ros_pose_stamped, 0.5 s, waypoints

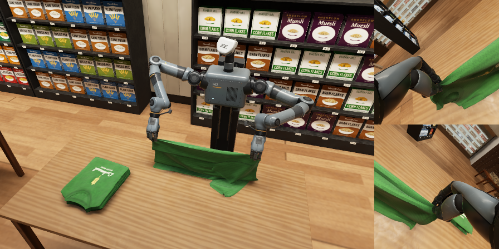R 508 -361 236, -6 0 -100, 100 -1 -6, 0, tips 18 45 120, 25 60 125, 6 58 126, -13 50 121. L 514 240 238, -6 0 -100, -100 0 6, 0, tips 16 -35 124, 24 -51 125, 6 -53 126, -13 -48 121. Base. Camera 1628 168 1253, -77 -22 -60, -28 96 0
right_pose: {position: {x: 0.5080, y: -0.3607, z: 0.2362}, orientation: {x: -0.710, y: -0.704, z: 0.022, w: 0.019}}
right_gripper: {position: 0.0000}
right_thumb: {thumb_x: 0.0183, thumb_y: 0.0454, thumb_z: 0.1200}
right_index: {index_x: 0.0246, index_y: 0.0599, index_z: 0.1254}
right_middle: {middle_x: 0.0056, middle_y: 0.0579, middle_z: 0.1255}
right_ring: {ring_x: -0.0128, ring_y: 0.0501, ring_z: 0.1210}
left_pose: {position: {x: 0.5135, y: 0.2396, z: 0.2380}, orientation: {x: 0.705, y: -0.708, z: -0.023, w: 0.021}}
left_gripper: {position: 0.0000}
left_thumb: {thumb_x: 0.0162, thumb_y: -0.0353, thumb_z: 0.1242}
left_index: {index_x: 0.0238, index_y: -0.0509, index_z: 0.1251}
left_middle: {middle_x: 0.0056, middle_y: -0.0526, middle_z: 0.1256}
left_ring: {ring_x: -0.0126, ring_y: -0.0476, ring_z: 0.1209}
base: {forward: 0.0000, left: 0.0000, turn_left: 0.000}

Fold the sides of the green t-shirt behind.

right_pose: {position: {x: 0.4863, y: -0.3604, z: 0.2602}, orientation: {x: -0.710, y: -0.704, z: 0.023, w: 0.021}}
right_thumb: {thumb_x: 0.0223, thumb_y: 0.0723, thumb_z: 0.1046}
right_index: {index_x: 0.0227, index_y: 0.0354, index_z: 0.1138}
right_middle: {middle_x: 0.0056, middle_y: 0.0448, middle_z: 0.1191}
right_ring: {ring_x: -0.0130, ring_y: 0.0514, ring_z: 0.1210}
left_pose: {position: {x: 0.4926, y: 0.2396, z: 0.2614}, orientation: {x: 0.705, y: -0.708, z: -0.025, w: 0.023}}
left_thumb: {thumb_x: 0.0223, thumb_y: -0.0770, thumb_z: 0.1022}
left_index: {index_x: 0.0218, index_y: -0.0258, index_z: 0.1120}
left_middle: {middle_x: 0.0056, middle_y: -0.0389, middle_z: 0.1184}
left_ring: {ring_x: -0.0131, ring_y: -0.0481, ring_z: 0.1209}
base: {forward: 0.0000, left: 0.0000, turn_left: 0.001}
